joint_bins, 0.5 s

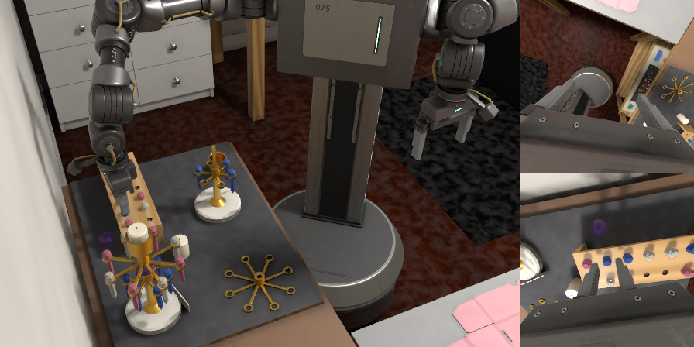R joints 103 43 -125 76 -67 16 -9, 582 -444 118, 0 0 -100, -75 -67 0, 30. L joints 140 34 -125 128 -62 29 -139, 419 249 312, 0 0 -100, 67 -74 0, 110. Torso joints 686. Base. Camera 1465 125 1116, -72 -19 -67, -25 97 0

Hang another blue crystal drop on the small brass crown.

122 127 129 126 132 126 128 69 128 128 128 128 128 128 128 255 128 128 128 128
